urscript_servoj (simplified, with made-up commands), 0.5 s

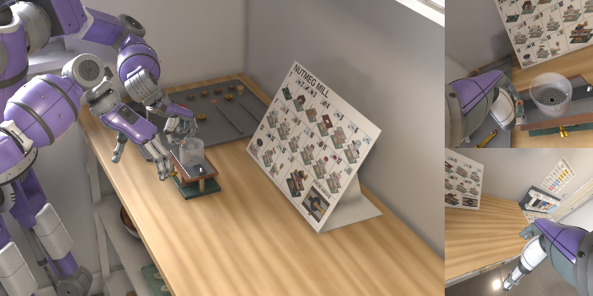R joints 89 50 -61 124 -122 95 -116, 457 -154 315, 0 0 -100, 100 0 0, 96, tips 15 -12 123, 21 106 124, 4 106 125, -13 107 122. L joints 32 62 -49 132 19 -100 118, 345 289 80, 7 -10 -99, -50 -87 5, 4, tips 18 -32 107, 19 -58 108, 6 -44 65, -10 -42 58. Torso joints 516. Base. Camera 1050 -1220 1120, -31 79 -54, 93 36 0
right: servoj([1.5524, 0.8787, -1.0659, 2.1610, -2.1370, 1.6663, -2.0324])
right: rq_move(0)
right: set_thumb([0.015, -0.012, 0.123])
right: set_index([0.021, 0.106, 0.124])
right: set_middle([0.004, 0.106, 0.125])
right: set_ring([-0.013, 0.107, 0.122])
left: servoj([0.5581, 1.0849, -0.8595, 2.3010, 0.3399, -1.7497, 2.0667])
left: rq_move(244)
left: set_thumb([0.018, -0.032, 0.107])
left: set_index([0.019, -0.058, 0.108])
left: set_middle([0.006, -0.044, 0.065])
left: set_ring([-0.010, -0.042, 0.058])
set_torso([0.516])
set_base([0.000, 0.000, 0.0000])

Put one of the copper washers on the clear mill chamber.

left: servoj([0.5484, 1.0784, -0.8680, 2.2866, 0.3219, -1.7356, 2.0685])
left: rq_move(255)
left: set_thumb([0.018, -0.036, 0.105])
left: set_index([0.019, -0.055, 0.107])
left: set_middle([0.006, -0.044, 0.064])
